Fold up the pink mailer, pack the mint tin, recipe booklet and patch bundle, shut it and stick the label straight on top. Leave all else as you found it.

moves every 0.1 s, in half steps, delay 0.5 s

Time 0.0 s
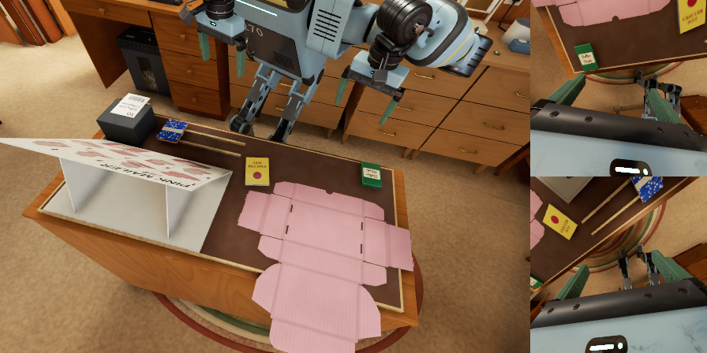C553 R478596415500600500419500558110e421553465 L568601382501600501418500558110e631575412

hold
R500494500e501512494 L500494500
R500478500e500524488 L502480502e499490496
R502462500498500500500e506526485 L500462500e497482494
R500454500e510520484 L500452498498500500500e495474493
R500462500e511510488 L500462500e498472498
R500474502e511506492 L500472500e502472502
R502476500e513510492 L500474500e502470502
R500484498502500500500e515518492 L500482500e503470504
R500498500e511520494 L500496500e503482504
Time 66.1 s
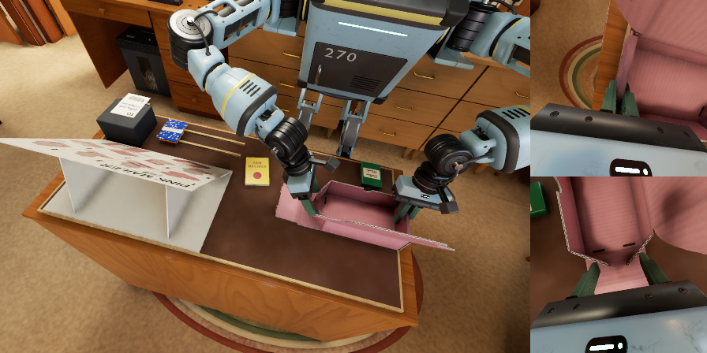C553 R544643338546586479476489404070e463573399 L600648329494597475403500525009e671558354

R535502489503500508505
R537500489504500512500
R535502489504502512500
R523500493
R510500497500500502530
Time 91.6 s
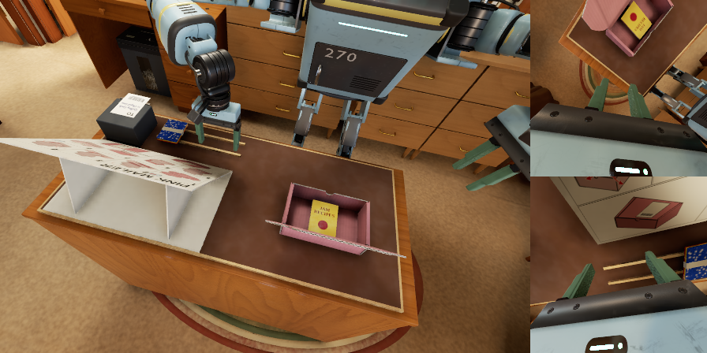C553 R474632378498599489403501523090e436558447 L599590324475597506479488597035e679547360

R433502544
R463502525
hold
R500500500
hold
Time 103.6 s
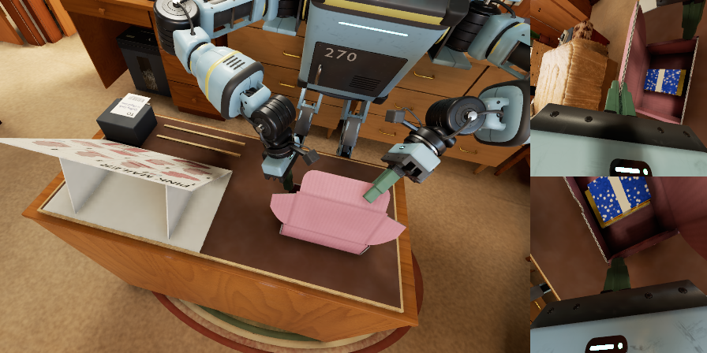C553 R525636345528595485455499411000e456569405 L557606320434554448516578561002e671568354

L500512498443496514500e496628571
L500510500451496513500e490598562
R498506502 L501506496471496508500e491552536
R498484500 L500500488504496499500
R500458500 L497492478533496491528
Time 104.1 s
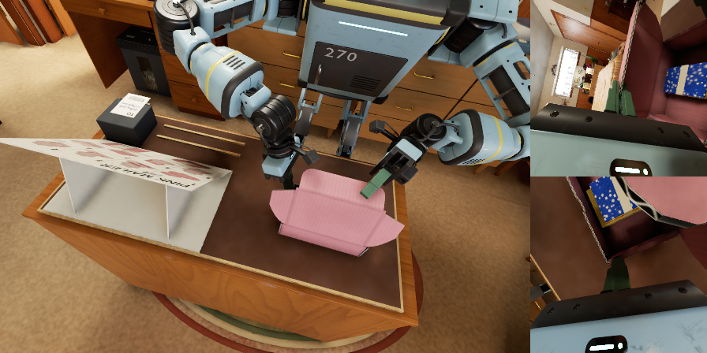C553 R526636345528595485455499411000e456569405 L558608323429512431503599513002e674603365

R499440494502498500500 L497488478549498487500e496418442
R497438492 L497488480553500487500e496408444
R494428487502498500540 L499490480555500486500e493400448
R491416481504496499500 L502490482557498486500e492400457
R489410475506494499500 L507490481556498484510
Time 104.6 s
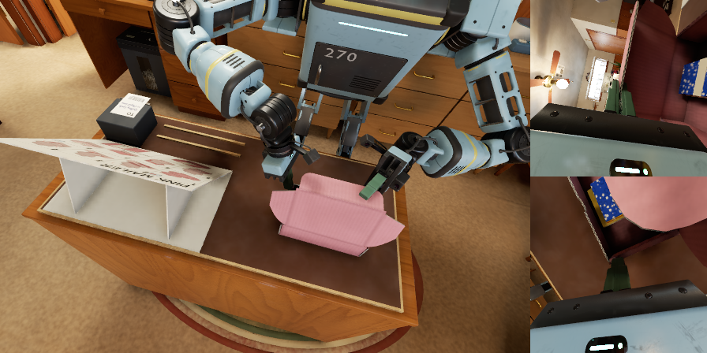C553 R525632345527595486455500411000e456567405 L558609321430502429501600503004e673611369

R482418460508492499500e524466481 L526488472554496482500
R477436449510490501500e536472471 L547492463552494481500e505434489
R473454439512488500500e545486461 L553492460550494481500
R471480435512488498500e552500454 L548494465546496484500
R469504436512488498500e560508451 L540496470542496484500
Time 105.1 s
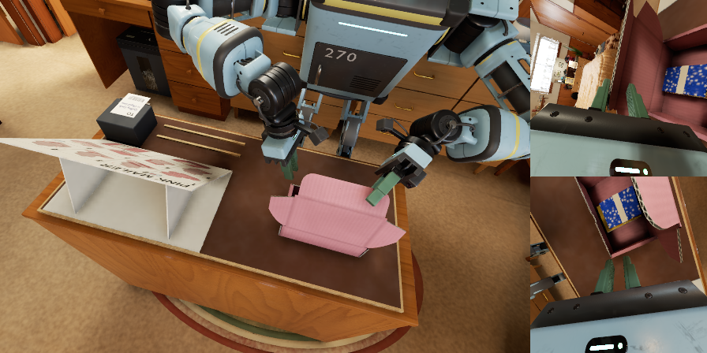C553 R523612341528595490458503409032e457558405 L558605316433544440513586549040e672586356

R469512438512488500500 L535500473542496482500
R474522445510488501500 L523506479547496477500
R477534453508490501500 L514516484553496473500
R481530468 L507518489553496473500
L505518491549496473500
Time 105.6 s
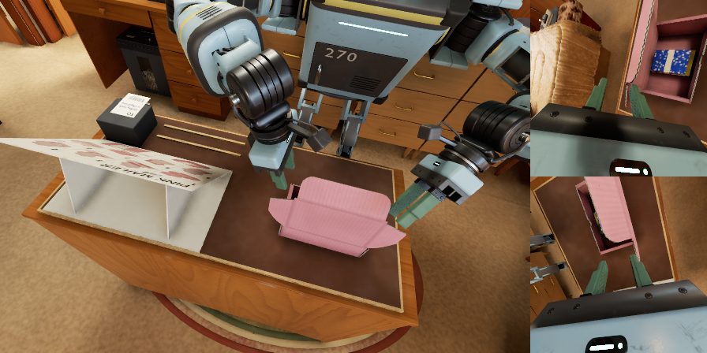C553 R517602327530595502467512406040e466555397 L569603307445574461521558579040e672573355

R498502498500500500500 L505514491545498476500
L505512491539498478500
L507510491533498479500
L505506495520498487500
hold
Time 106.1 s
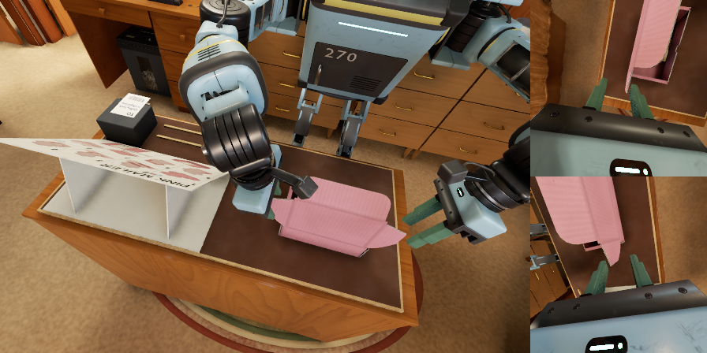C553 R511607316530595512475520405040e484560386 L574606302464593498526512596040e658567350

hold
hold
hold
R498500500
hold
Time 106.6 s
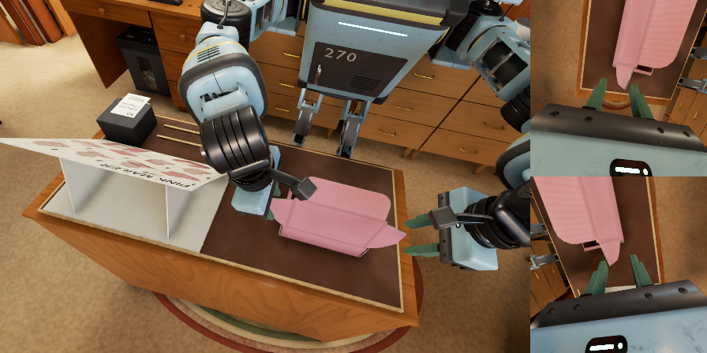C553 R511607316530595512476520405040e485560385 L575608301480595525525480595040e633564348

L500502500
hold
hold
hold
R503502508490500503500 L501500508490500501500
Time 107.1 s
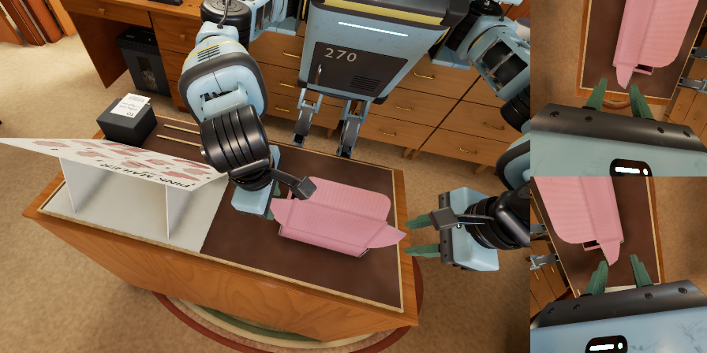C553 R511607316530595512475520405040e485560385 L575608301480595525525480595040e633564348

R504504518479500507500 L502502516480500505500
R503502524475502506500 L505502522475500508500e583502501
R507512523475500506500e437492539 L501512522475500508500
R513526520475500506500e448498535 L497526523475502508500
R516540510482500504500e471506522 L490542516482502504500
R514550502 L487548506
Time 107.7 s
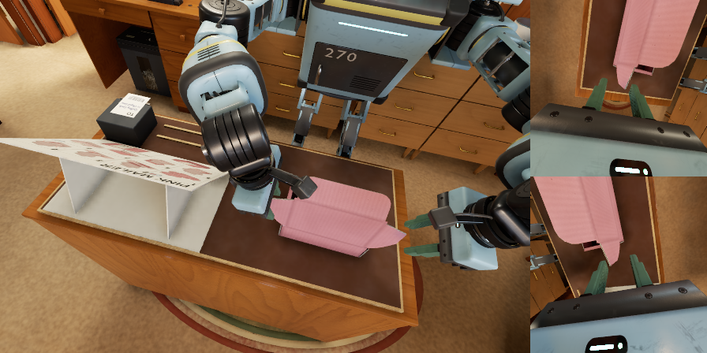C553 R512608316529595510475517405040e482560387 L575608301479595522525483595040e636565348

R510540497 L488538502
R504520497500500500460 L496518501500500500460
L500502500
R500498502
hold
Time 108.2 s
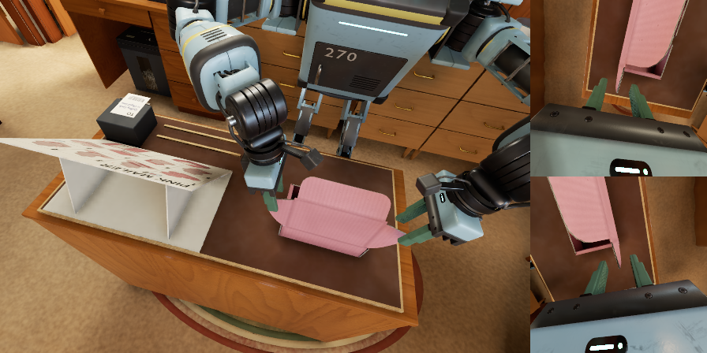C553 R514613321523597488474494404040e466559396 L575614307474596501526506596040e653567349

hold
hold
hold
hold
R503502504500516498500 L501502504500484502500
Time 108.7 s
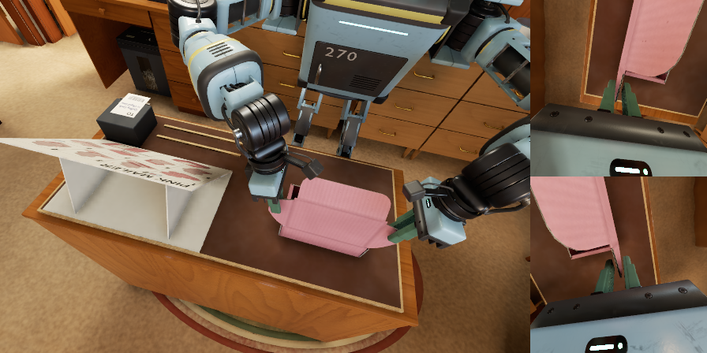C553 R515618321523597488474494404004e467561396 L573619307474596501526506596002e652570349

R505502507499534496500 L499502508501464504500
R506504511499550496500 L500504512501450504500
R508506511499560496500e486488512 L498506514503440506500
R512506511499566496500e491482509 L496506515503434506500
R512506511499568496500e497486505 L494506515503434506500
R513504508501568496500e504482499 L492506515503434506500
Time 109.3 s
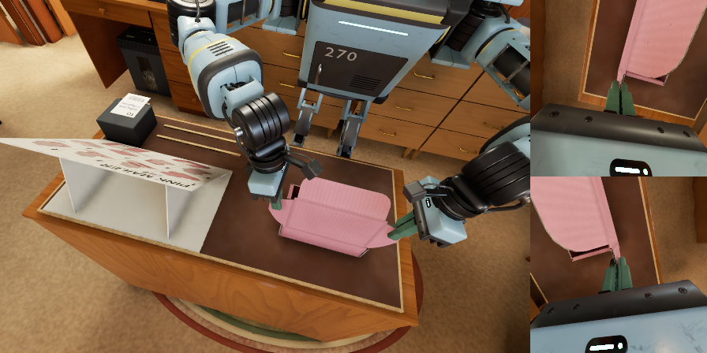C553 R515618321522596486467494406002e466561396 L573619307473596499518506598002e653570349

R515504508501568496500e509484495 L490506516503432506500
R515504506499568496500e515486490 L488506514501432506500
R517504504499568496500e518488487 L488506514501434506500
R517506504495566495500e522486485 L486506514497436508500
R517508506491566495500 L486508516493436511500
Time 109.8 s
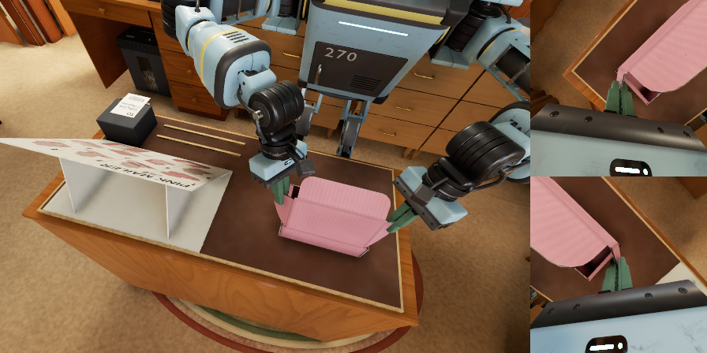C553 R518618325513595472418495444002e463557399 L573619311475595483456505590002e658570350

R517508508485564496500 L486510518490436514500
R517512510479560497500 L487512520484440514500
R514518516470546500500 L493520523472456518500e492514499
R511524525458530504500 L498526527460472520500e508526503
R508528525455518508500 L502532528454486518500e511536505
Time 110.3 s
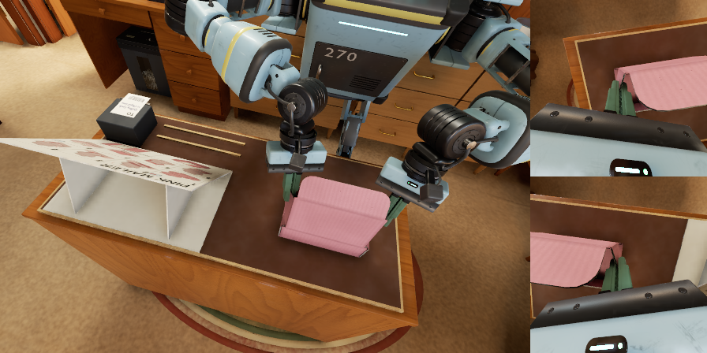C553 R523619326497593463400498502002e467553396 L570619315485593467412503547002e654570349

R507532523453510511500 L504536528450494515500
R505536522451506513500e525544478 L506538525449500513500
R505536520453504512500e535550475 L505540522449500513500
R504532516457504512500 L505538520455500512500
R506528513465502509500 L504532516463500509500
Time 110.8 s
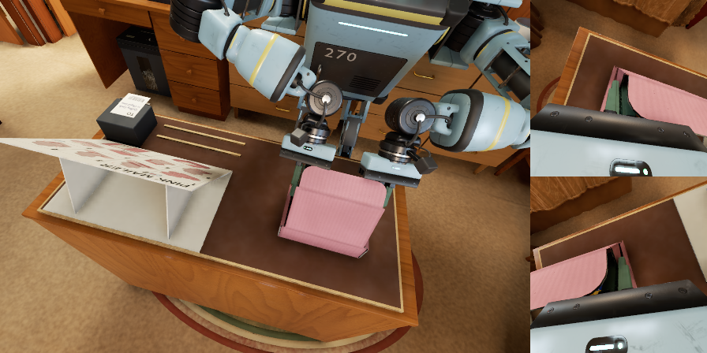C553 R526622331482578440406505535002e469555395 L569623320488579440401495514002e653573349

R503516508480502505500 L503522510478500503500
hold
hold
L502508502495508493500
L502510502488514487516e504490497
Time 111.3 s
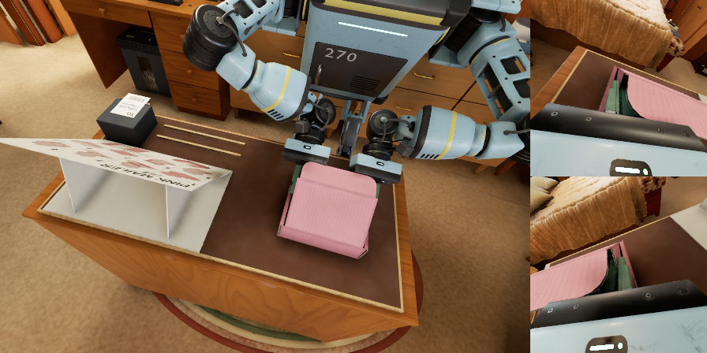C553 R527630336473541413406510533002e476567390 L570631326480542411402489517002e653586351

L500508502488512489500
R500502500505500495500
hold
R500502500 L502500502
L507494523500498502500
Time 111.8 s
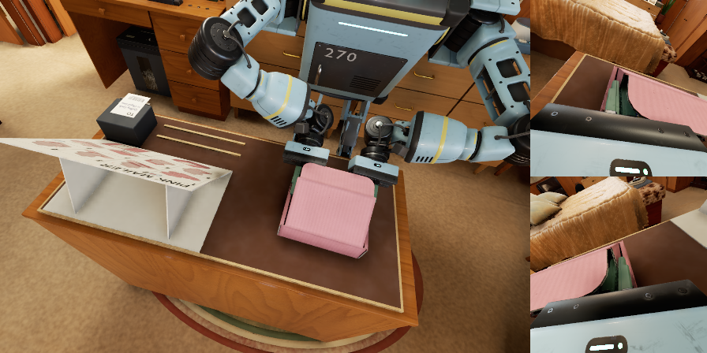C553 R528632336472533410406510533002e478572388 L571632326476533409403493523002e653588352

L514488544505496503500
L531486536518498498500e529486502
L549486516531504488500e559454502
L548484497539514478500e579430505
L537480493544528470500e580414511
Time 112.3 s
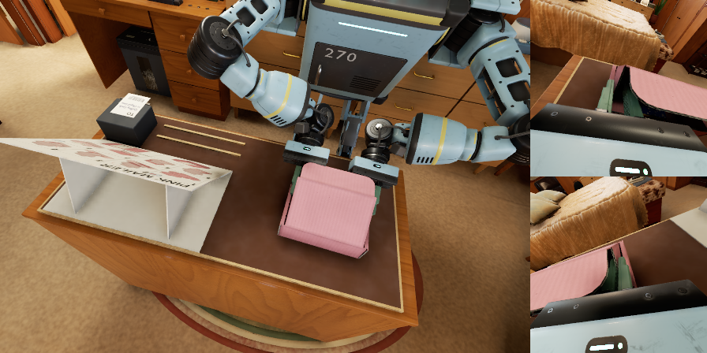C553 R528631336472536411406511533002e478571388 L571633328475531408403495525018e653589352

L513470492540542468500e566408513
L492466497532552469500e544414512
L482466498528558470500e524418511
L482464498528558468500
L486464500528558468500
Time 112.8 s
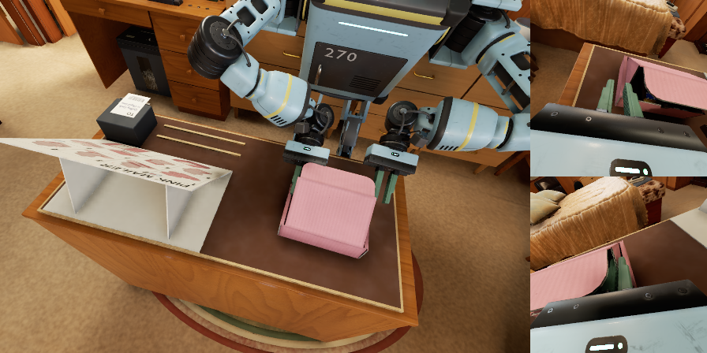C553 R528631336472536411406510533002e478571389 L580629333474555420405499530018e663581352

L486466502528558470540
L486466500528558470540
L482468502528560470540
L465480511528560470528
L446494518528560468500
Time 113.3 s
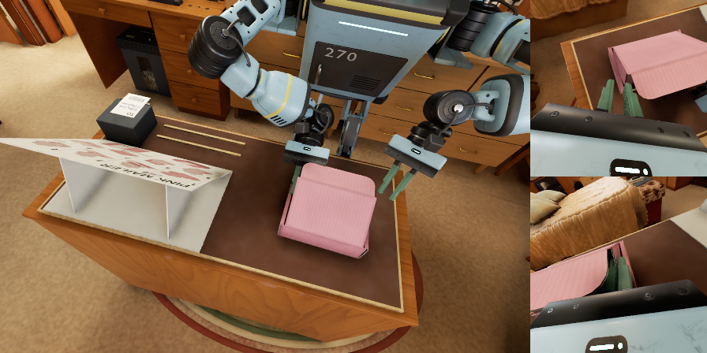C553 R528631336472536411406510533002e478571389 L578620332464582455432510573018e674558355

L428506522528560468500
L423514525526556470500
L428516522523550475500
L442514516517542479500e382514506
L463522509512526486500
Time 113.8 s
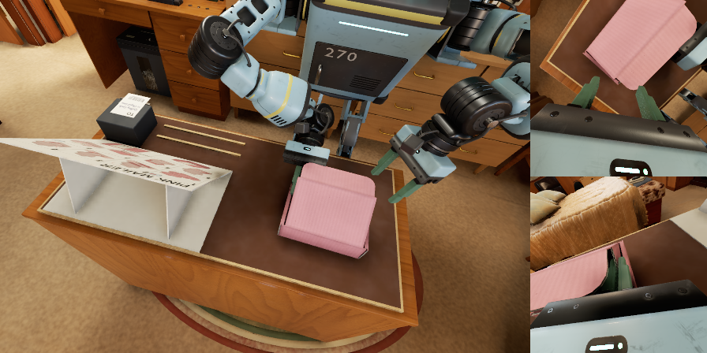C553 R528631336472536411406510533002e478571388 L570612333479598500487498599065e656549351

R500502500500500500500 L482530502505512493500
R496504501497498508500 L496538501
R492504503494494515516e506498497 L500538500
R492502503495496511500e506496497 L502524498
Re504496497 L500508498
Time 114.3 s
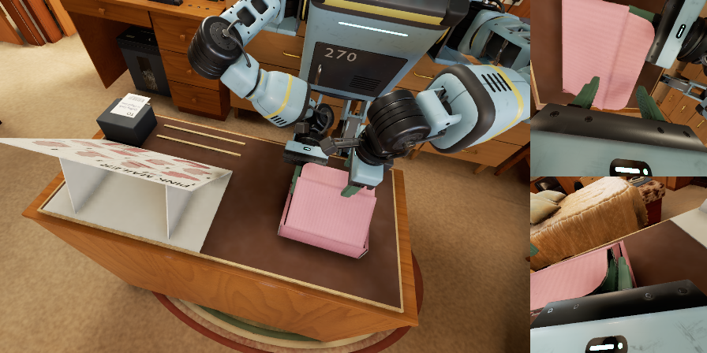C553 R528631336472535411406511533002e478571388 L554615339504597522525478594065e627553350

L500502500500500500500
R501498504
R508492525500502498500
R511488547503504495500
R491486550517502494500e472480514
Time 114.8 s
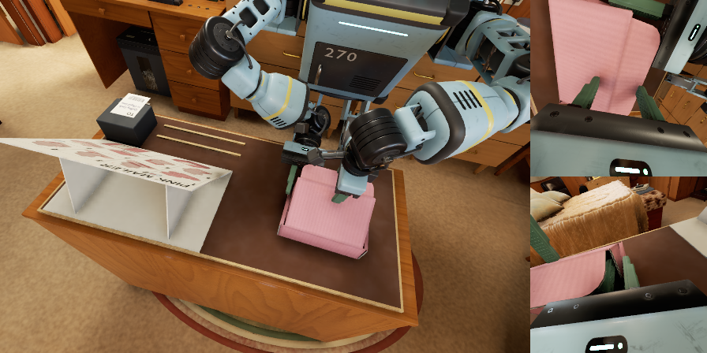C553 R527632337472531409405504530018e479571388 L553623339507597523527476593065e622558350

R465488537533496493500e436448535
R455492524546482498500e417426556
R461496513551468503482e411428571
R484498502544452508500e423450571
R501500494536440511500e436466565
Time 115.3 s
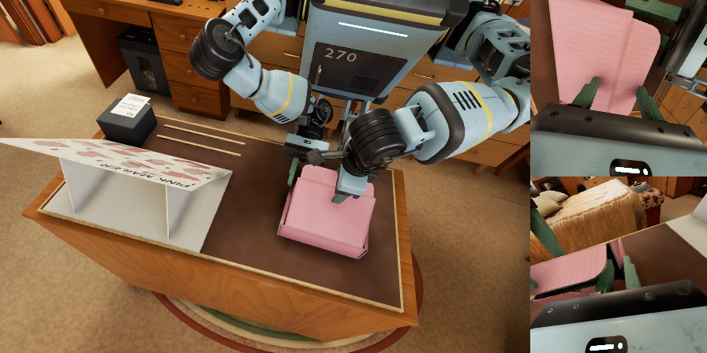C553 R528631344472534410405506532018e479572388 L553623339507597523527476593065e622558350

R507502491532436514500e453476553
R507502491530436514500
R505502493530436512500
R505502495528438512500
R503500495524448511500
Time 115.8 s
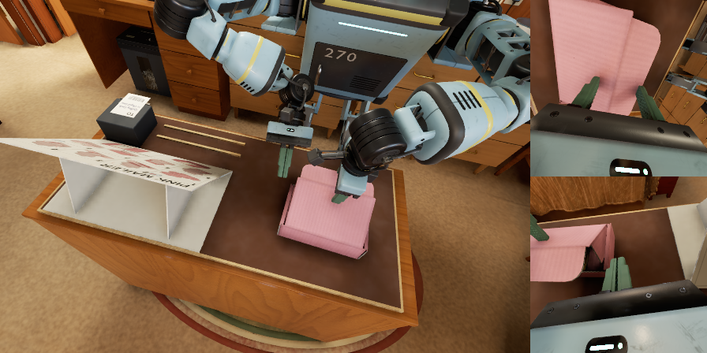C553 R520629348496568427400493499000e457555405 L553623339507597523527476593065e622558350

R501500496519458507500
R499500496517462508500e527466488
R499500496517462510500e507504491
R500500498521460509500e489542491
R500502500521456509500e486558488
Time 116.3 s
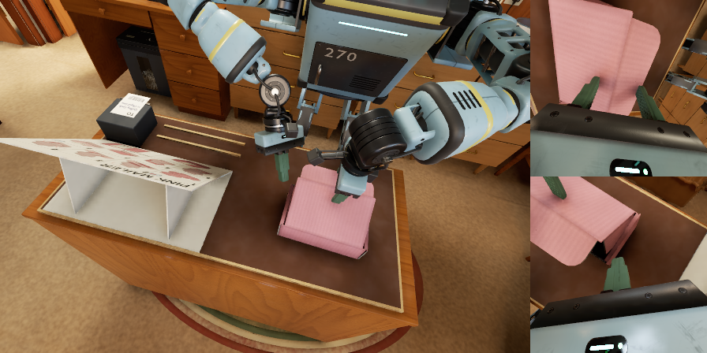C553 R521629346521586453417490445000e458541409 L553623339507597523527476593065e622557350

R510512499517464506500
R520528497510476503500
R518526498506488501500
R508510497502496502500
hold
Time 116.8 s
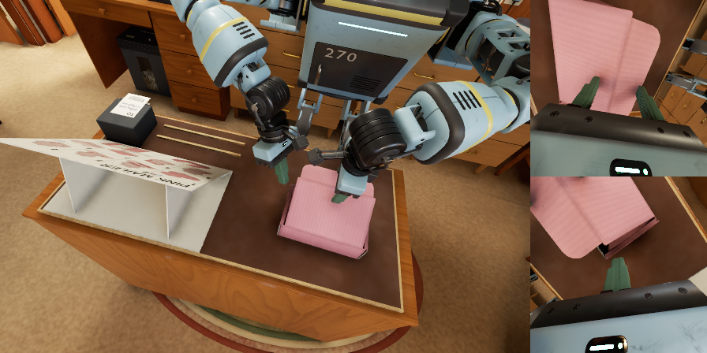C553 R521629345527594477443496418000e459544407 L553623339507597523527476593065e622557350

hold
R500512502
R502522502
R502526502500502500500
R500522500
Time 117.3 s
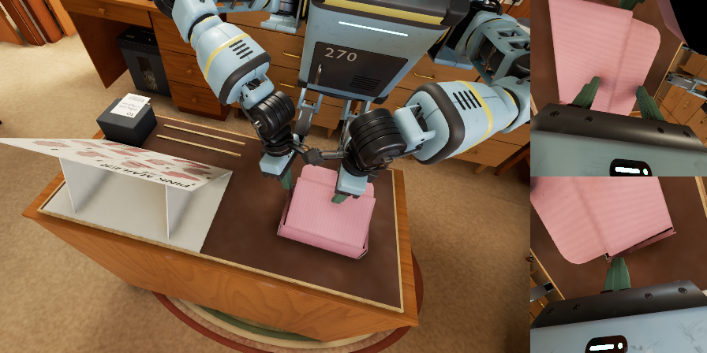C553 R524633344527595486453500412000e462548402 L553623339507597523527476593065e622557350

R500516500
hold
hold
L499502494488502504500
L499504492477502507497
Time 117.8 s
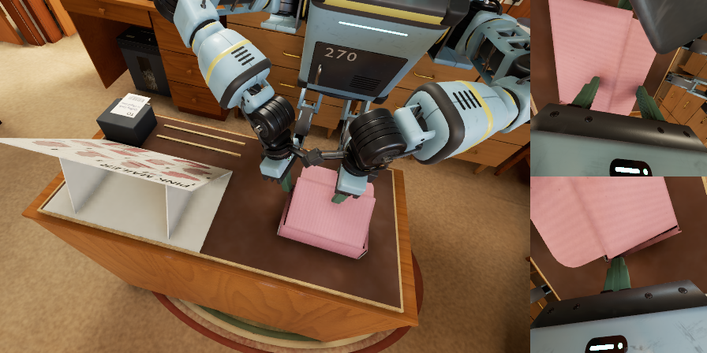C553 R525637344527595485452500412000e462550402 L553623339506597523527476593066e622557350

L499504492473502508500
R498516500 L499508494473500508497
L499508494473500508500
L499510494473500508496e514478500
L497508492473500508500e512478502
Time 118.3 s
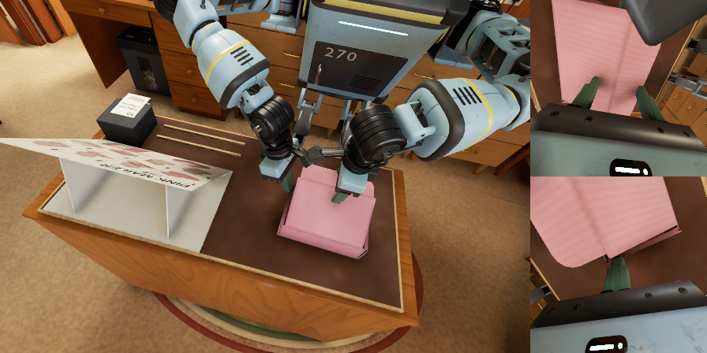C553 R525637344528595485452500412000e462550402 L553623339505598517528482594064e623557350

L497508492475500508495e508480503
L497508490477500507500
L496508488477500507494
L496506488479500507500
L496504488479500507494
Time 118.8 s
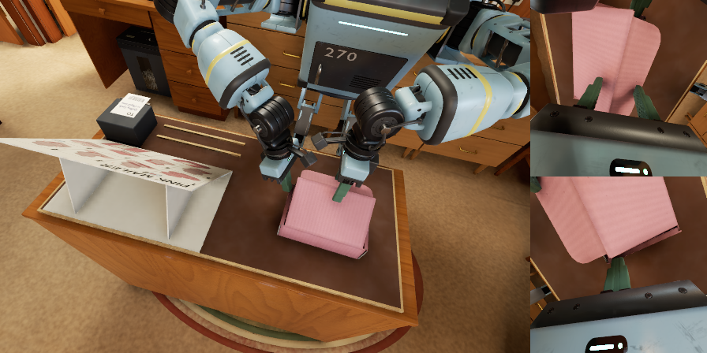C553 R525637344528595485452500412000e462550402 L552625338498600491529509595056e628552350

L496506488478500505500
L496506488480500505490
L498506488482500504500
L499504490484500504500
L499504490488500504497
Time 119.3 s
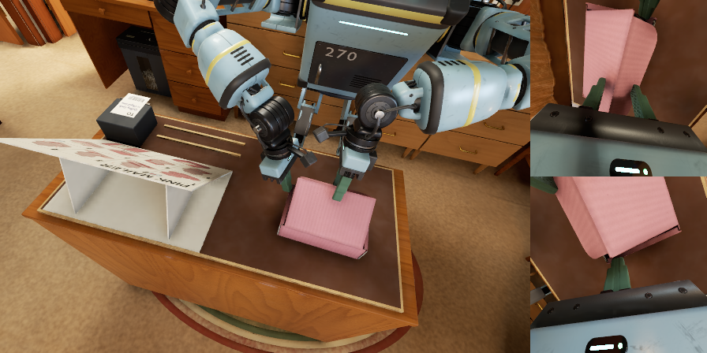C553 R525637344528595485452500412000e462550402 L552626336491595471527530591041e630548350

hold
hold
L501510490490500501500
L501516490480500505497e490500501
L501520492480500505500
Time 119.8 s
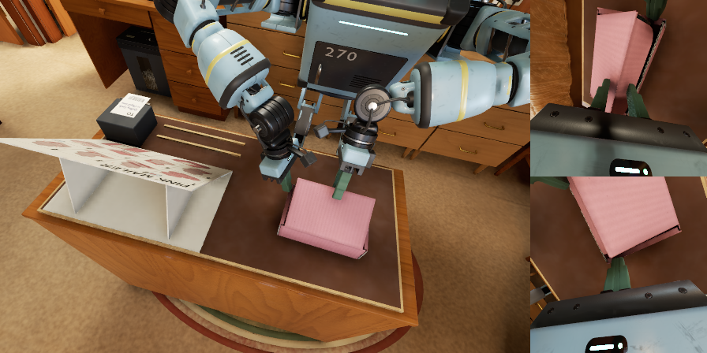C553 R525637344528595485452500412000e462550402 L552626335486589456526546585029e630547351

L501520494486498502500
L501520496492498501500
L502520498496500501497
L501518496498500500508
L501516496
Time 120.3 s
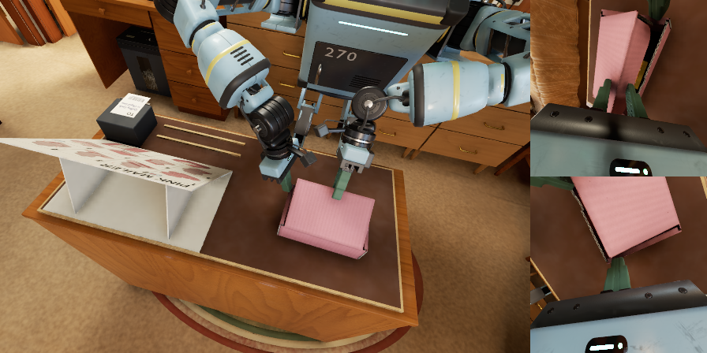C553 R525637344528595485452500412000e462550402 L551627335483584448524555580027e629546351

L501514496
hold
hold
L501506492
hold
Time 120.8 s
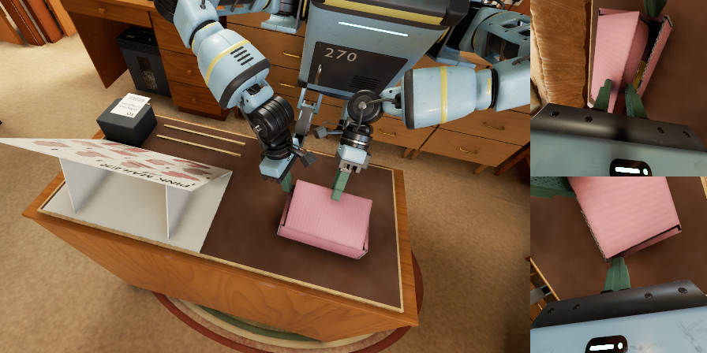C553 R525637344528595485452500412000e462551402 L552631336482580443523560577026e627549350

hold
L503506494515498494500
L504508497529498490519
L504506501539500487500
L505506503542500486500
L501502508543500488500
L501502510543500488495
L502508512541500488500
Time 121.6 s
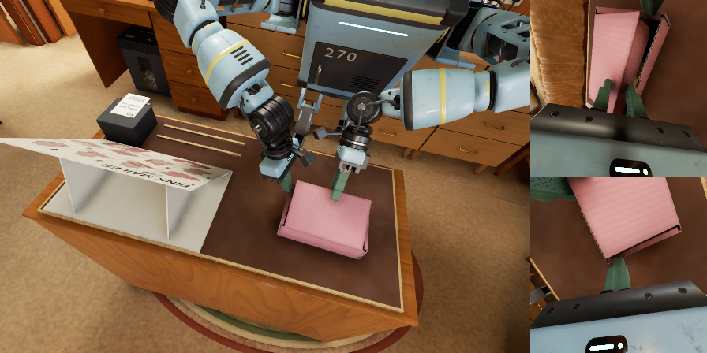C553 R525637344528595485452500412000e462551402 L552632336483583446524556579026e628549350

L501514510539500489500e486526498
L501520508531500490500
L501524506521500493500
L501528506518500496500
L503528504514500496500
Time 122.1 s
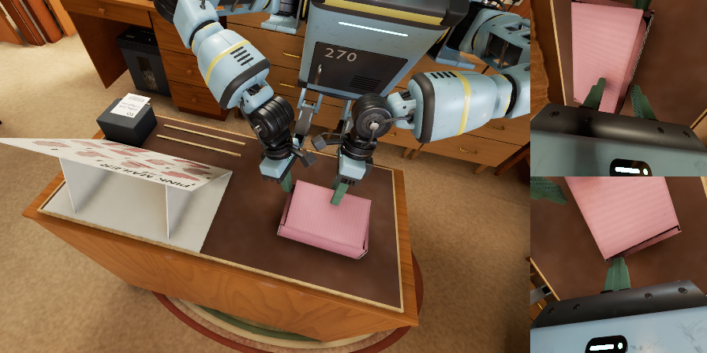C553 R525637344528595485452500412000e462551402 L553632338494598480528521594041e629552350

L502520502508500497500
hold
hold
R498516502e499516496
Re488536502 Le500504500
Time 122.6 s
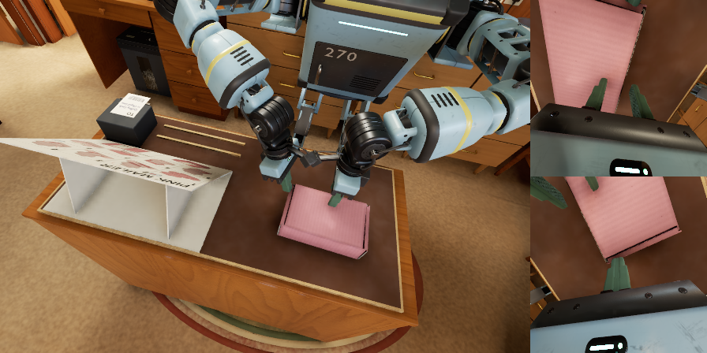C553 R525637344528595485452500412000e462550402 L553636340501600505529495596041e626558349

Re483550506
R500516502e486558504
Re485560508
Re489560508
Re493562507
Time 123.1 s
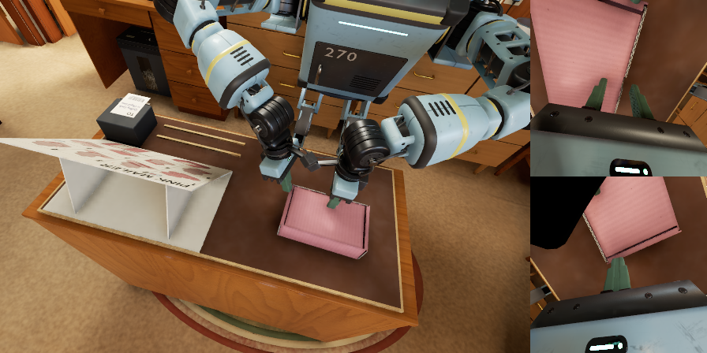C553 R525637344528595485452500412000e461551402 L553638340502600508529492595041e625560349

Re495562507
Re495558509
Re499560508
Re503560508
Re505556507
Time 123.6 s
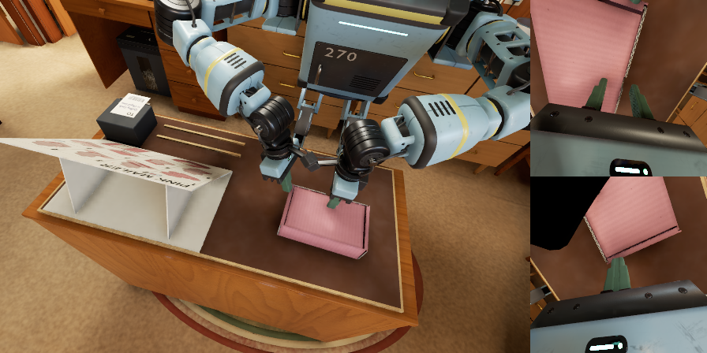C553 R525637344528595485452500412000e457564405 L553638340502600508529492595040e625560349

hold
hold
R500510502 L500500502
R500484502 L502472502
R495456505500500502500 L506440499502498500500e512462502
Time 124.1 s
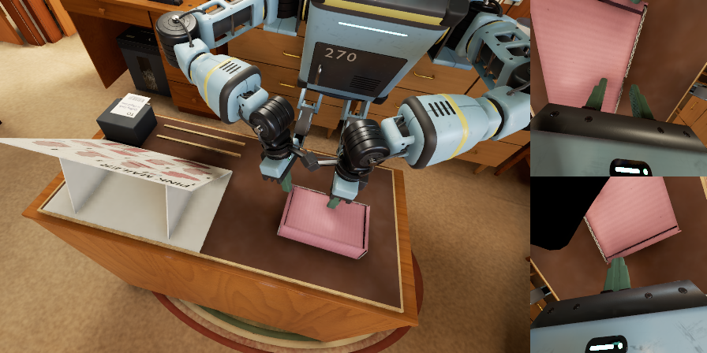C553 R524637344528595485452500412000e456581408 L553638340502600508529492595041e625561349

R469440522489500508500 L530420486501490504500e540448500
R438448545482500513530 L557416476501482508494
R413464558476500515500 L578418467504476512500
R400476562470500518500 L589418459504472514500
R389488562469500520500 L595422457504470514500e616472518
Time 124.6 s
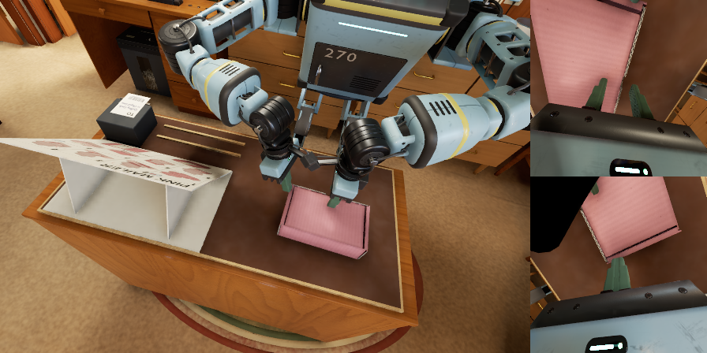C553 R524636344527595486452500412000e456582408 L554636340502600508529492595040e626560349

R382492555469500522500 L595420457504470516500e608474525
R378496541469500522500 L593422459504472514500e599480531
R377498531469500520500 L591426459504472512500e589486534
R372496526467500521500 L580432463502474512500e571488531
R372494526467500523500 L563448471501480510500e550492523
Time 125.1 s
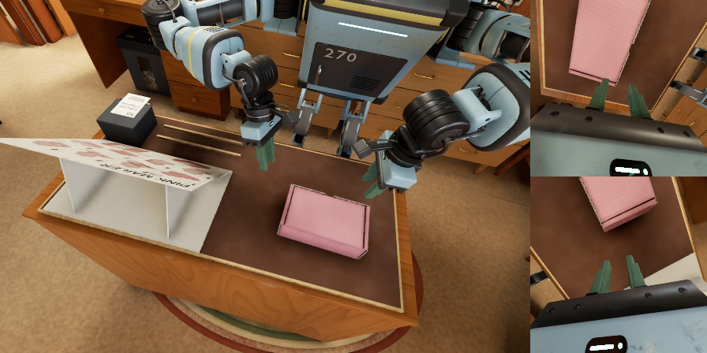C553 R504624357515593465454475415030e439574434 L572612332491599509510492599034e653547351

R378496539467500523500 L534472485
R387494556469500520500
R402494578470500518500 L500502500
R418492592472500518500e552464630
R434494606476500515500e566476630 L500500500500498500500
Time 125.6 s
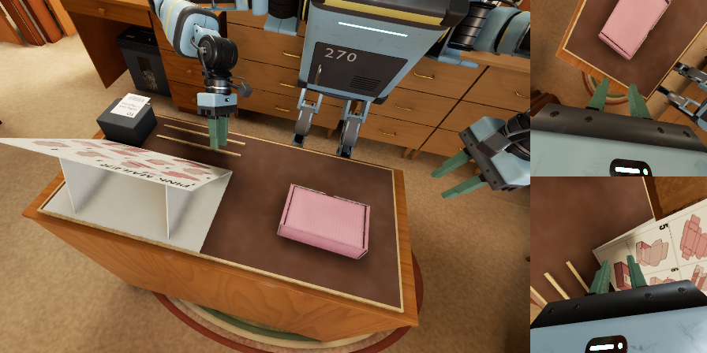C553 R475622366499581441461446426030e434571463 L593594322478597508488489599034e672543358

R443494611478500513500e580494626 L500500500
R442502609480498513500e587516615
R436510606478500515500
R429520597476500515500
R425530587476500515500
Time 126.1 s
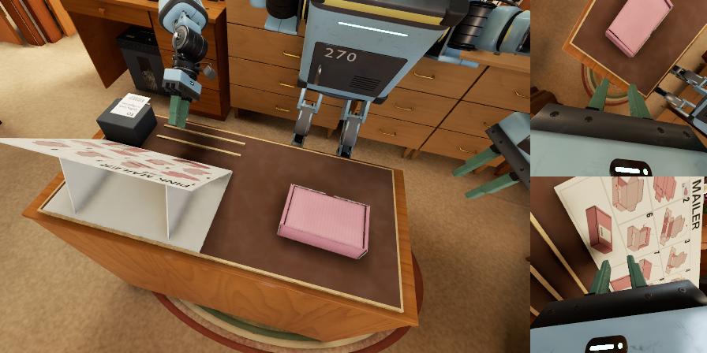C553 R444621387484558420475419447030e446560505 L598590320475597507484488598034e675543359

R433530572478500515500
R449524552483500510500
R470514528491500505500
hold
hold
